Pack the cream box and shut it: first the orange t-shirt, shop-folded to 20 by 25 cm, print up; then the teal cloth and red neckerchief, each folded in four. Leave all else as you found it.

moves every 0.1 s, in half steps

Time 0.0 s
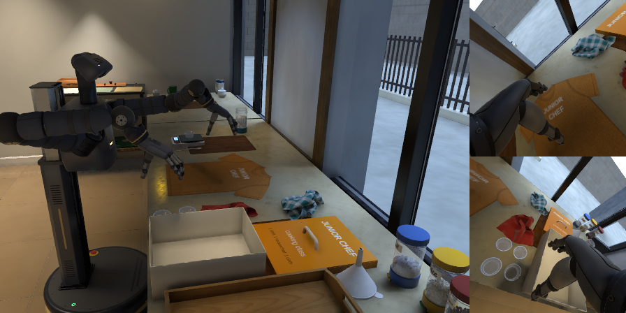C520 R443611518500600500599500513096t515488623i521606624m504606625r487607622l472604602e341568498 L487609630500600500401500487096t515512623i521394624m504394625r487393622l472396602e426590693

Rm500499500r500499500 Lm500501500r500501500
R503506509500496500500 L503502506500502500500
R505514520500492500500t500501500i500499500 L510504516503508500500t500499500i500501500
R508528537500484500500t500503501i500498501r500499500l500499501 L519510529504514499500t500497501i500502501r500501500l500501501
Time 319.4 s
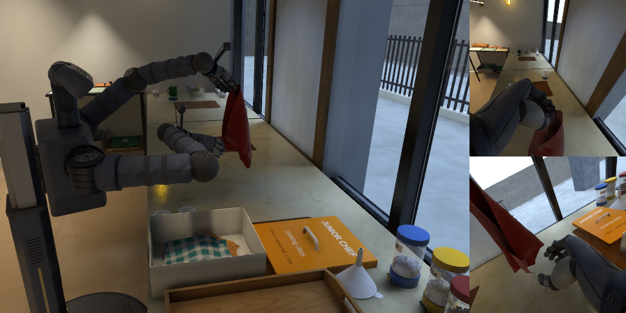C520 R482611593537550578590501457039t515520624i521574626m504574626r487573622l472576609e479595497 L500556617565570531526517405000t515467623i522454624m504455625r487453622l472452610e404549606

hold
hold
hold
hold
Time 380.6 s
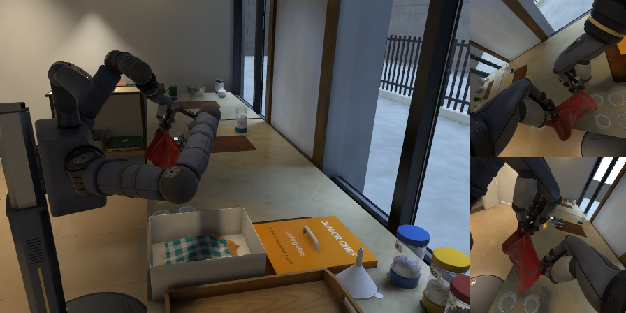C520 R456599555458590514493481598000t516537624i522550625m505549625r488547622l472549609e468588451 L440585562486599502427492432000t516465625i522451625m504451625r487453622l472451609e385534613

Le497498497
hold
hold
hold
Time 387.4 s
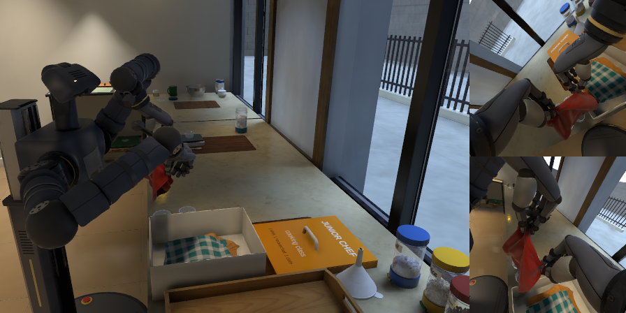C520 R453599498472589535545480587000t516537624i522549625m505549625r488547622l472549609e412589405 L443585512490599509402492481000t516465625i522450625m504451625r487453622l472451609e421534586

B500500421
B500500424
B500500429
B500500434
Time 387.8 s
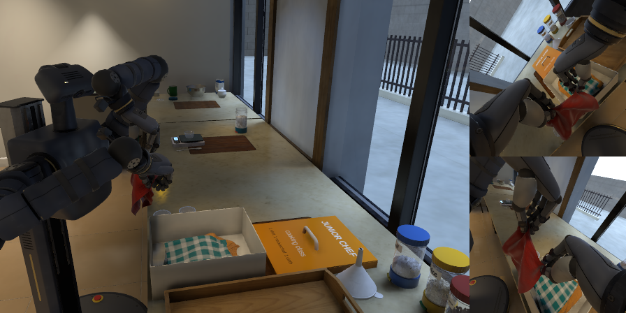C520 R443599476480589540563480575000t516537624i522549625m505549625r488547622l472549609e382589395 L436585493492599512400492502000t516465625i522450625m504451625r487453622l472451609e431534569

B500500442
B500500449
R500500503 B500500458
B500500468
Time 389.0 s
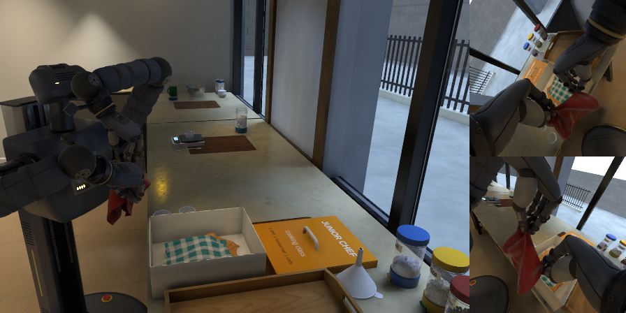C520 R432599462487589543575480563000t516537624i522549625m505549625r488547622l472549609e354589392 L428585479494599513402492520000t516465625i522450625m504451625r487453622l472451609e437534553

hold
hold
hold
hold
hold
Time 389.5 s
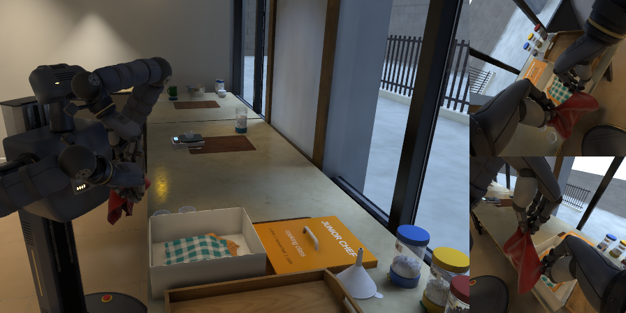C520 R432599462487589543575480563000t516537624i522549625m505549625r488547622l472549609e354589392 L428585479494599513402492520000t516465625i522450625m504451625r487453622l472451609e437534553

hold
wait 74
R497506497 L499504499
R497512494 L496512496
R495518491497502500500 L494522494
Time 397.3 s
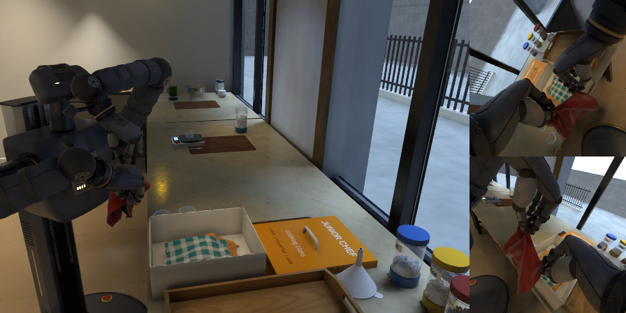C520 R432601461487589543575480563000t516537624i522549625m505549625r488547622l472549609e354589392 L428586479494599513402492520000t516465625i522450625m504451625r487453622l472451609e437534553

R493524490 L493528493497500500500
R495530489497500500500 L492532494
R495532489497500500500 L493536493497500500500
R495534489497502500500 L495538491497500500500
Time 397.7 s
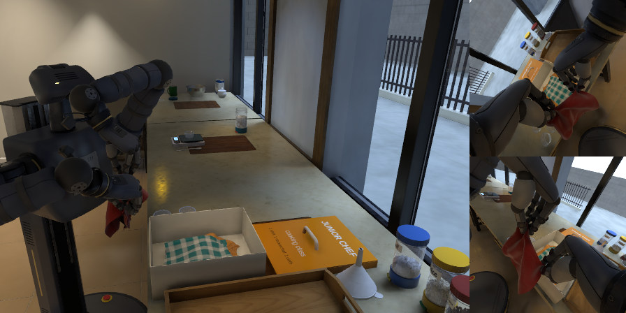C520 R430607459488590541576482563000t516537624i522549625m505549625r488547622l472549609e351592391 L426594477494599511402492520000t516465625i522450625m504451625r487453622l472451609e438536550

R497536489497502500500 L496538493497500500500
R499536490497500500500 L497538494497500500500
R500536492497500500500 L499538496497500500500
R500538492496500498500 L500540494497502500500
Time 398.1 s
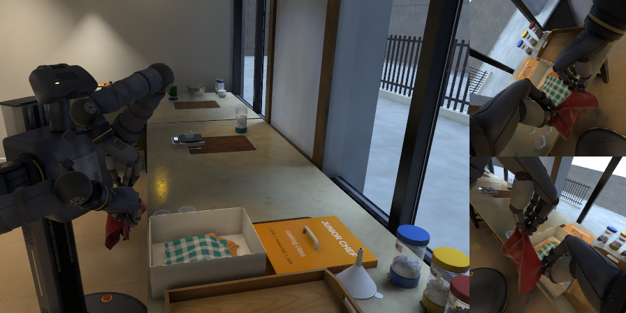C520 R430615457488591539576483562000t516537624i522549625m505549625r488547622l472549609e348594391 L426602475494599509402493520000t516465625i522450625m504451625r487453622l472451609e440538548

R502542490 L502544493497500500500e503508489
R503542492497500500500 L503544494497500500500e505510487
R503542492497500500500 L502542496e516522485
R503536494497500500500 L503538497497500500500e529534481
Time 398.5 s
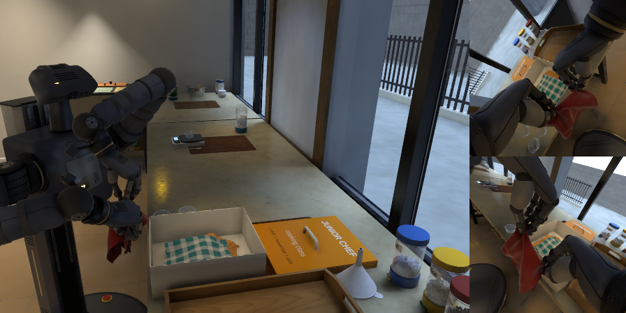C520 R430623455488592538576484563000t516537624i522549625m505549625r488547622l472549609e347597391 L426611474494600507402493521000t516465625i522450625m504451625r487453622l472451609e442541545

R504530496 L504532499e532538484
R507522499497500500500 L508524500497500500500e528532492
R513518502497500500500 L511518503497500500500e525526501
R524512505496500501500 L521510505496500501500
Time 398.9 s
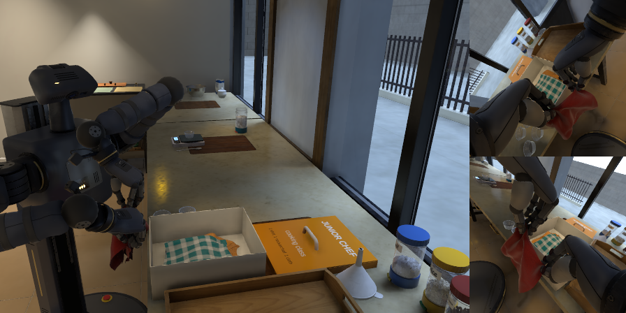C520 R433629455488593536576485563000t516537624i522549625m505549625r488547622l472549609e348598391 L428617474495600505402494521000t516465625i522450625m504451625r487453622l472451609e448548543

R534510506496500501500 L532508508
R541506508e542494504 L542508509497500503500
R544506508497500500500e544490505 L546508511
R544506508496500501500 L546506511497500500500
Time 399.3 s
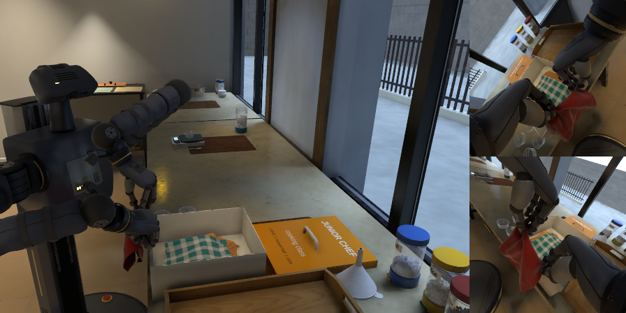C520 R441630456487593534576487564000t516537624i522549625m505549625r488547622l472549609e357597392 L437618476493600503402493521000t516465625i522450625m504451625r487453622l472451609e453551548

R539506509 L546506511496500501500
R532506508496500501500 L544510511496500501500
R525506506496500501500 L539512509496500501500
R520506503496500501500 L535512508496500501500
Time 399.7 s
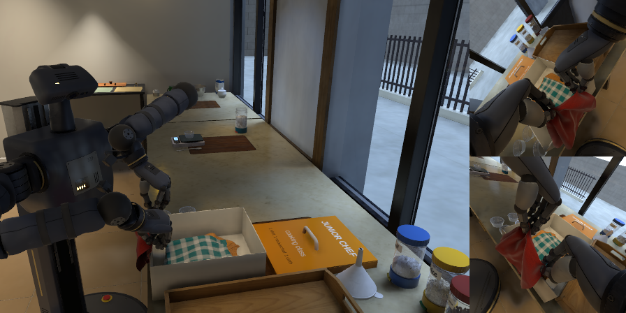C520 R448632458486594531576490564000t516537624i522549625m505549625r488547622l472549609e365596393 L446621477492600500403492521000t516465625i522451625m504451625r487453622l472451609e458554554

R515506505494500500500 L535512511496500501500
R515504505494500500500 L535514511494500500500
R515504505494500500500 L535516511494500500500
R515506505494500503500 L537516509494500503500
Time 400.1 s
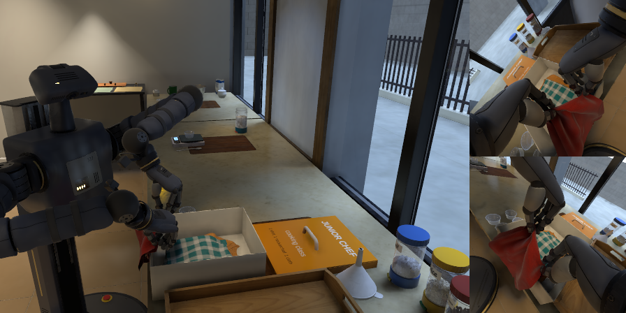C520 R451633458486595528576493564000t516537624i522549625m505549625r488547622l472549609e369596394 L453624479492600497403492521000t516465625i522451625m504451625r487453622l472451609e462558560

R515506505494500503500 L537516509494500503500
R518506505494500500500 L535516511494498500500
R522506506494500500500 L534518512494498500500
R525506506494500500500 L532518511e511512523
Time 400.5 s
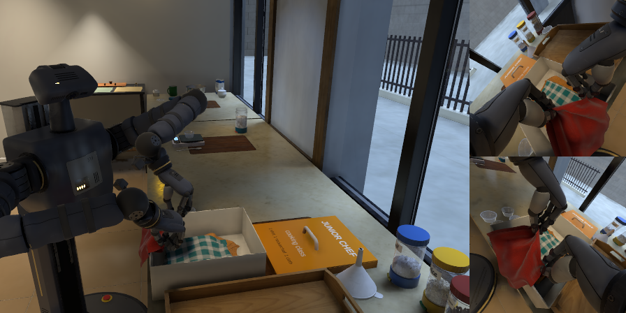C520 R456634460484596524576497564000t516537624i522550626m505549625r488547622l472549609e374595396 L461628481490599492403492521000t516465625i522451625m504450626r487453622l472451609e465562565

R525506506 L534518509494500500500e508510523
R525506506496500501500 L532518511
R522504506496498501500 L527516511497500500500
R518502505 L521512508497500500500
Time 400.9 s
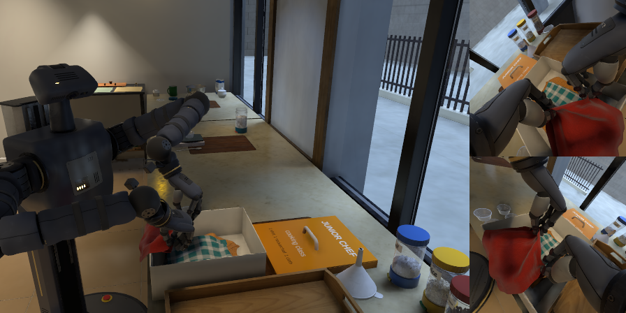C520 R460635461483596521576499565000t516537624i522550626m505549625r488547622l472549609e380594399 L466631483490599490403492522000t516465625i522451625m504450626r487453622l472451609e467564570

R514502503499500499500 L517508506
L508504503
R501500499499500499500
hold
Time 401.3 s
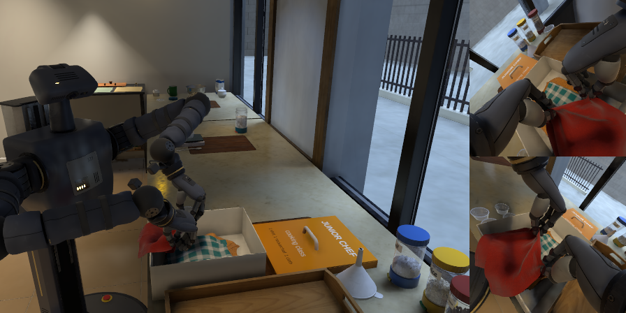C520 R462636461484597520576499565000t516537624i522550626m505549625r488547622l472549609e382594400 L469633483490599489403493522000t516465625i522451625m504450626r487453622l472451609e468566571

hold
hold
hold
hold
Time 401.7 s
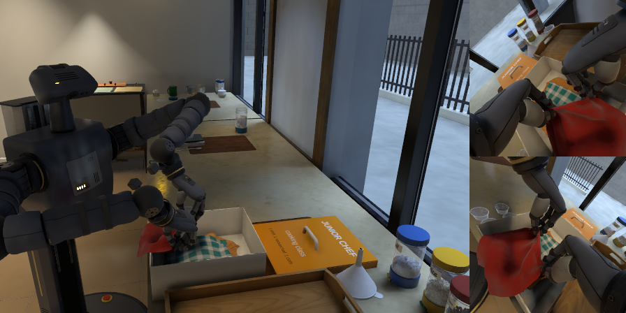C520 R463636461484597520576499565000t516537624i522550626m505549625r488547622l472549609e382594400 L469633483490599489403493522000t516465625i522451625m504450626r487453622l472451609e468566571

hold
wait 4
R496494498 L496492501
R490490498503500500500 L493484501501500499500
R487484498504500499500 L489476500504500499500
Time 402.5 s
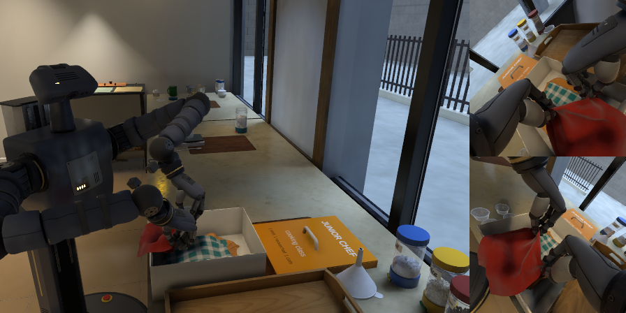C520 R462635461484597520576499565000t516537624i522550626m505549625r488547622l472549609e381594399 L468631483490599489403493522000t516465625i522451625m504450626r487453622l472451609e468565571

R487480498504500499500 L484468498506500497500
R487476498506500497500 L484462498506500497500
R489474500507500499500e482494492 L484458498506500497500
R490474501507500499500e487490495 L486456500507500499500
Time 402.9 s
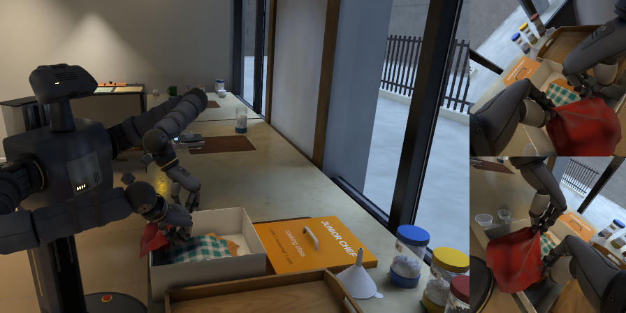C520 R460630461486596524576495564000t516537624i522550626m505549625r488547622l472549609e379594398 L465624483492599493402494521000t516465625i522451625m504450626r487453622l472451609e465561569

R493472504507500499500 L487454501509500497500
R496474504510500499500 L490454501509500497500
R498474504513502499500 L496456501506500497500
R507474504518506502500 L500456503504500499500
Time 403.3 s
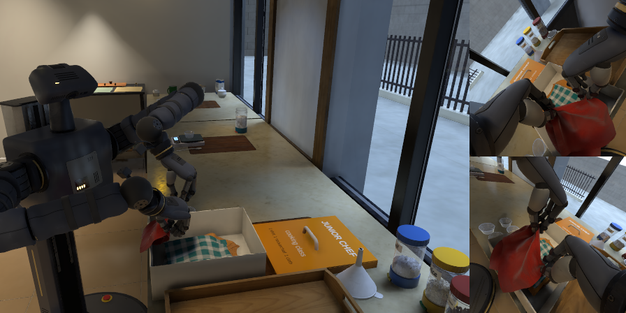C520 R459624463487594531577490563000t516537624i522550626m505549625r488547622l472549609e377593397 L463615483494600498402494521000t516465625i522451625m504450626r487453622l472451609e462556568

R514476509522508506500 L498456504507500499500e483476500
R521476513524508508500 L500454506507500499500e482474498
R524476516525508506500 L500454506507500499500e483478500
R525476518525510506500 L500454506506500500500e486482500
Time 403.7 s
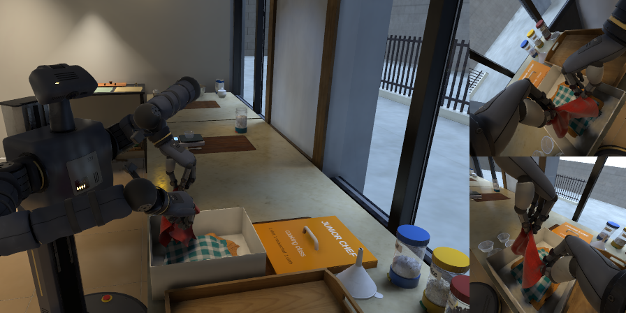C520 R463619466485587547581484556000t516537624i522550625m505549625r488547622l472549609e380595398 L463605484495600503402494520000t516465625i522451625m504450626r487453622l472451609e459551568

R521478519525510506500 L500456506506500500500
R517474517525510506500 L500458506507500499500
R511474517525510509500 L498458507507500499500
R505474517527510513500 L498460507506500500500
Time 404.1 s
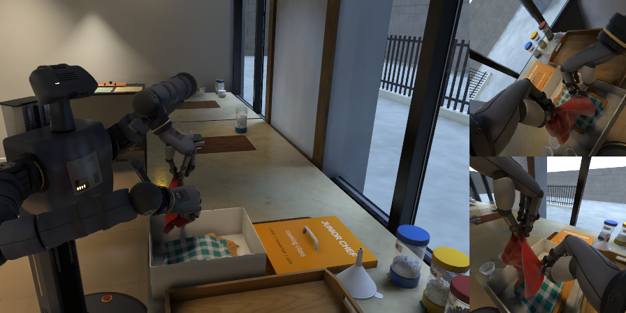C520 R467613470484575564586479546000t516537624i522550625m505549625r488547622l472549609e382598399 L463596486495600508402493520000t516465625i522451625m504450626r487453622l472451609e456547567

R502474517527512513500 L503462509504500502500
R500476517524512513500e494502497 L503464509504500502500e496494501
R498478516521510513500e494500497 L503468509504500502500e490486501
R497482511518506510500e497504497 L501476507
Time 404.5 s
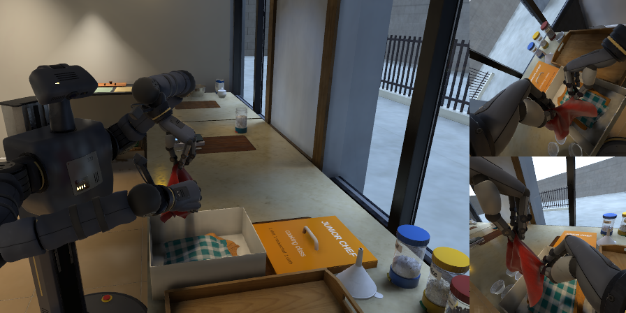C520 R467608474483563576591480537000t516537624i522549625m505549625r488547622l472549609e381599399 L463589487494599510402492520000t516465625i522451625m504450626r487453622l472451609e454545568

R498488507513504507500e497506497 L501482504503500500500
R500494503507502504500e500502497
hold
hold
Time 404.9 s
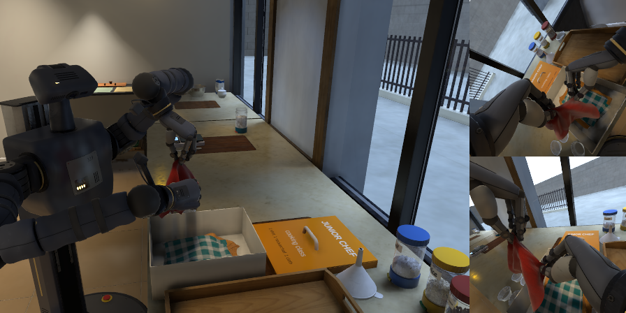C520 R466606475482555581593482533000t516537624i522549625m505549625r488547622l472549609e381599399 L464586488494599512402491520000t516465625i522451625m504450626r487453622l472451609e453544568

hold
hold
hold
hold
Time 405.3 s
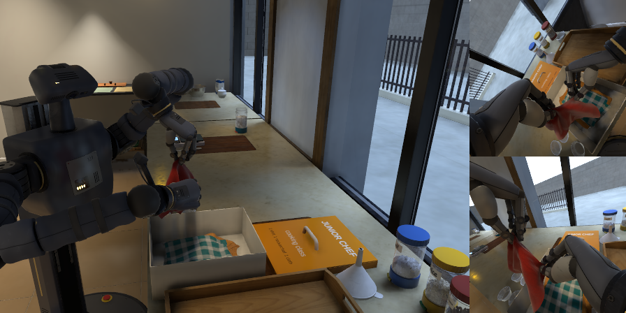C520 R466606475482555581593482533000t516537624i522549625m505549625r488547622l472549609e381599399 L464586488494599512402491520000t516465625i522451625m504450626r487453622l472451609e453544568

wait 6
Rm500496498
Rt500512496i498494497m500499498r500502500l500503500
Rt500504498i499505500m499505499r500508500l500508501
Rt499498500i499508500m499511500r500512500l501509500
Rt500497500i500511501m500511501r500509500l500509500
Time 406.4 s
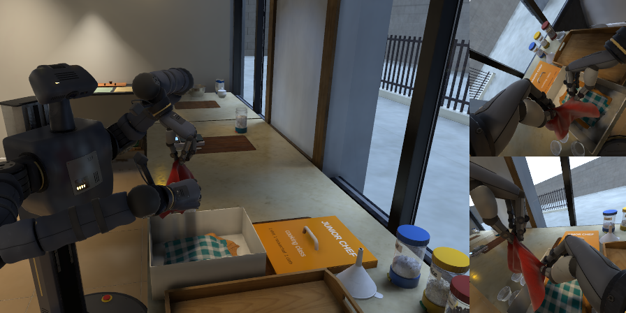C520 R466606475482555581593482533001t515537624i521552626m504553625r488553622l472555610e381599399 L464586488494599512402491520000t516465625i522451625m504450626r487453622l472451609e453544568

Rt500495501i500513500m500508501r500508500
Rt500497500i500506499r500504500l500506500
Rt500499500
Rt500499500i500500499m500501500r500502500l500504500
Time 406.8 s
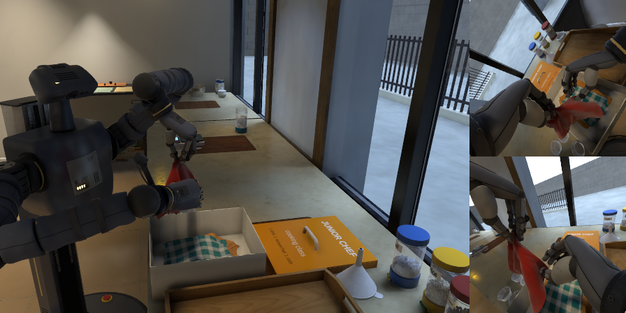C520 R466606475482555581593482533013t515533624i521561625m504561626r488561622l473562609e381599399 L464586488494599512402491520000t516465625i522451625m504450626r487453622l472451609e453544568

R500498500t500495500i500505500m500505500r500505500l500506500
R500496497t500497500i500502501m500502500r500503500l500503500
R502494493t500491500i500509501m500509500r500509500l500509500
R503490486t500497500i500502500m500502500r500502500l500502500
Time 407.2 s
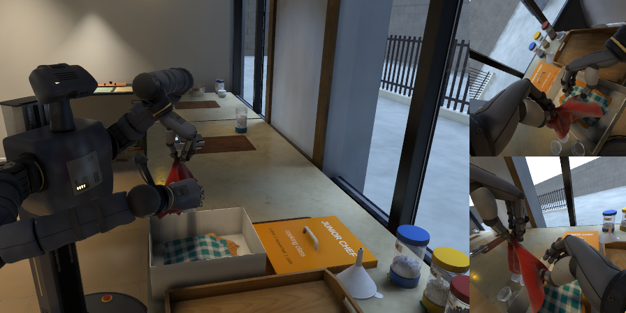C520 R467605475482555581593482533021t515529624i521565626m504565626r488566622l472568609e381599399 L464586488494599512402491520000t516465625i522451625m504450626r487453622l472451609e453544568

R503488483t500490500i500509500m500510500r500510500l500509500
R503486480t500499500i500501500m500501500r500501500l500501500
R503486480t500491500i500509500m500509500r500509500l500509500
R503488483r500506500
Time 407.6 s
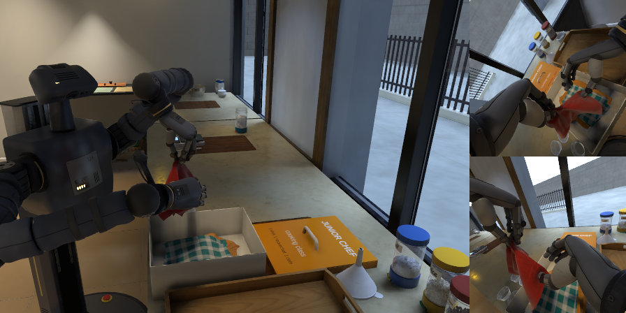C520 R467603471482555581593482533034t515523624i521571626m504571626r488572622l472574609e380599399 L464586488494599512402491520000t516465625i522451625m504450626r487453622l472451609e453544568

R505490487e500506500
R503494492t500497500e503510500
R502498496e500508500
Re499502499
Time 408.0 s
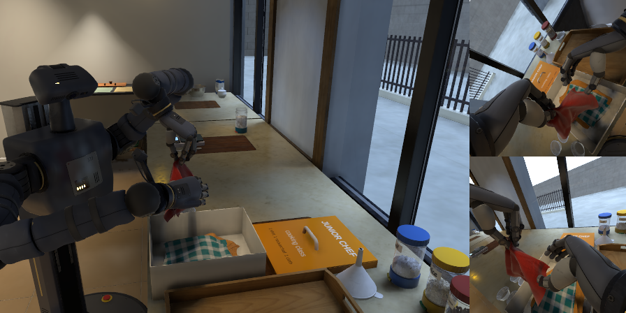C520 R468601468482555581593482533046t515516624i521577625m504577626r488578622l472580609e381600399 L464586488494599512402491520000t516465625i522451625m504450626r487453622l472451609e453544568

L499498501
hold
hold
hold
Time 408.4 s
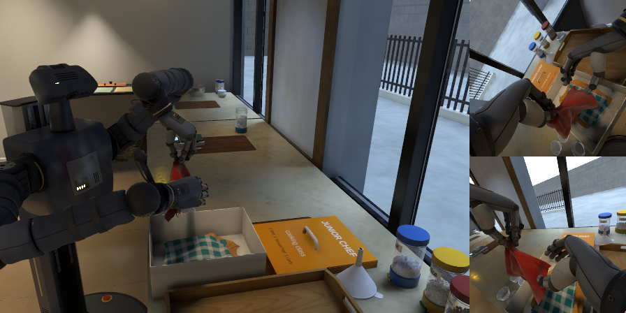C520 R468601468482555581593482533046t515516624i521577625m504578626r488578622l472580609e381600399 L464586488494599512402491520000t516465625i522451625m504450626r487453622l472451609e453544568

hold
hold
hold
hold
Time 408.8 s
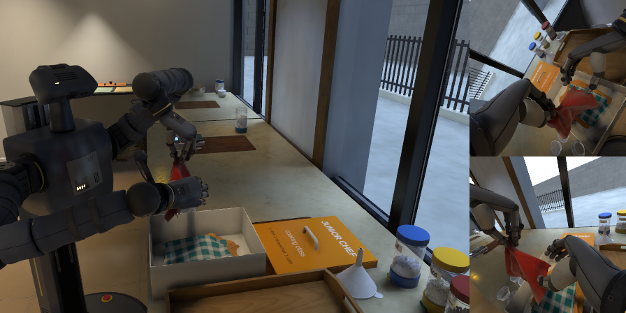C520 R468601468482555581593482533046t515516624i521577625m504578626r488578622l472580609e381600399 L464586488494599512402491520000t516465625i522451625m504450626r487453622l472451609e453544568

hold
L500500500
hold
hold
hold
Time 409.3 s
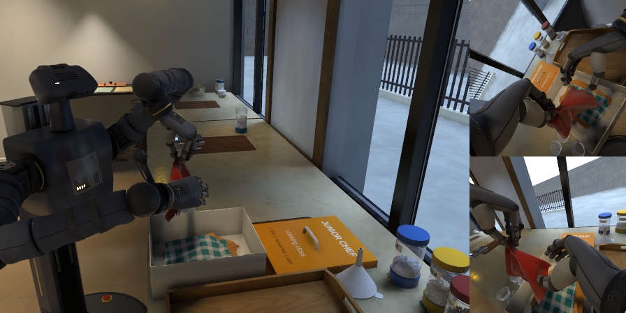C520 R468601468482555581593482533046t515516624i521577625m504578626r488578622l472580609e381600399 L464586488494599512402491520000t516465625i522451625m504450626r487453622l472451609e453544568

R500496489501502501500 L500498500
R501494477506504503500t500501500i500499500m500499500r500499500l500499500 L500496500
R499494467507506504500 L500492500
R497496462508506506500t500502500r500498500l500498500 L500488500
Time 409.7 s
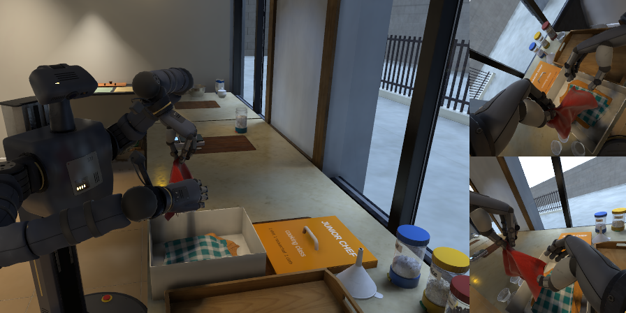C520 R468600463483552584594483529045t515517624i521577625m504577626r488577622l472579609e379600398 L464585488494599512402491520000t516465625i522451625m504450626r487453622l472451609e453544568

R492496460511506509500t500506499i500497499m500498499e479518492 L499482501
R490500466512508510500t500501500i500499500m500499500r500498500l500498500e479524492 L499480501
R485506476515510510500t500504500i500497500m500498500r500498500e472528491 L500478500
R479514487518512513500t500501500m500497500r500497500l500497500e465530489 L500474500
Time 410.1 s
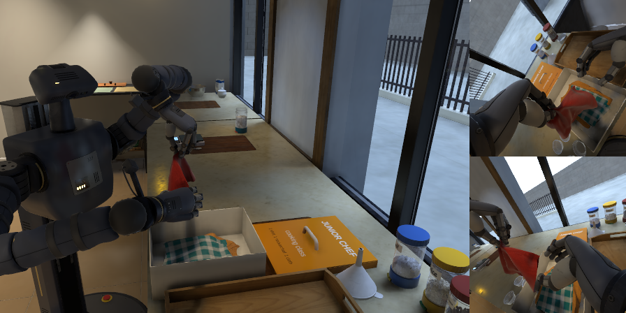C520 R466600457485542590597488522039t515520624i521574625m504575625r488575622l472577609e375605396 L464581488494599512402491520000t516465625i522451625m504450626r487453622l472451609e452543567

R473528492521514516500t500503500i500499500m500499500e454542489 L499468501
R470536495521514516500t501508499i500497500m500498500r500497500l500497500e449544490 L499466501
R470532498519512515500t500501500i500499500e451534492 L499470499
R473522504517510512500t500505499i500496499m500498499r500498500l500498500 L499474499
